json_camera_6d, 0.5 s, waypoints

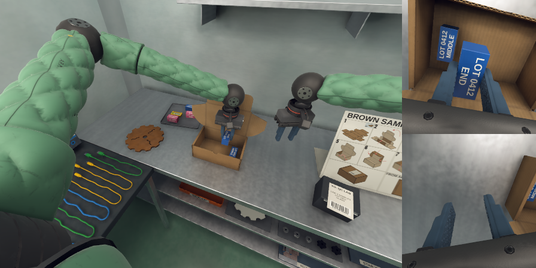R 322 12 645, 0 73 69, -100 4 -4, 40. L 119 10 765, 1 73 69, -93 -25 28, 30. Base. Camera 658, 0 -73 -69
{"right": {"position": [0.322, 0.012, 0.645], "rotation": [0.053, 0.685, -0.727, -0.999, 0.038, -0.036], "gripper": 0.040}, "left": {"position": [0.119, 0.010, 0.765], "rotation": [-0.376, 0.637, -0.673, -0.927, -0.253, 0.278], "gripper": 0.030}, "base": [0.000, 0.000, 0.000]}

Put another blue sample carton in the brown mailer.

{"right": {"position": [0.322, 0.012, 0.645], "rotation": [0.053, 0.685, -0.727, -0.999, 0.039, -0.036], "gripper": 0.040}, "left": {"position": [0.119, 0.035, 0.789], "rotation": [-0.368, 0.639, -0.675, -0.930, -0.247, 0.273], "gripper": 0.028}, "base": [0.000, 0.000, 0.001]}
